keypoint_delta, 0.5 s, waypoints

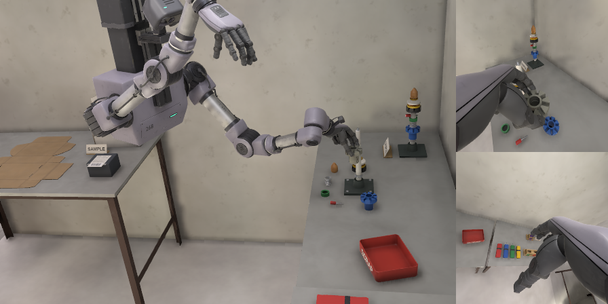R -33 371 1305, 0 100 0, 77 0 -64, 96, tips 15 -12 123, 26 105 124, 5 106 125, -16 106 122, -40 102 103. L 363 913 1763, 46 87 -20, -41 0 -91, 57, tips 15 -9 125, 24 -81 125, 5 -81 125, -12 -43 56, -28 -41 51. Base. Camera 1912, -6 44 90, 99 13 0

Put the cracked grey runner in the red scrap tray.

R500500500 L500500499506499514495499487t501485499i499508499m500507499r500500500l500501501 B570453501
